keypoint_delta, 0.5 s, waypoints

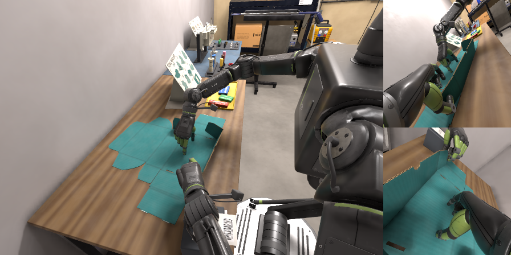R -43 574 572, 0 100 1, -40 1 -92, 51, tips 15 1 124, 15 90 126, 6 44 74, -10 40 66, -21 39 60. L -21 539 376, -9 89 45, 18 46 -87, 28, tips 16 -17 107, 16 -76 108, 6 -44 75, -10 -40 67, -21 -39 60. Base. Camera 592, -3 63 77, 100 5 0

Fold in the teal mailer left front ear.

R499512497508496512504502504t500500499i499508499m500500500r500500500l500500500 L461497519516487532535482521t500500500i500500500m500500500l500500500 B500500500
